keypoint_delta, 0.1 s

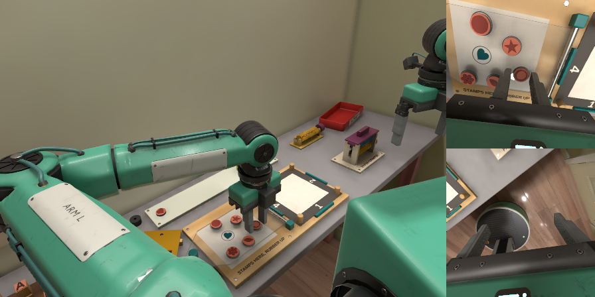R 427 341 584, 0 100 0, 97 0 24, 110. L 39 482 477, 0 100 1, 78 0 62, 32. Camera 518, -4 51 86, 100 7 0

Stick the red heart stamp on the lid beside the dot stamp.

R500500500500500500500500500 L499489501503500503496499498
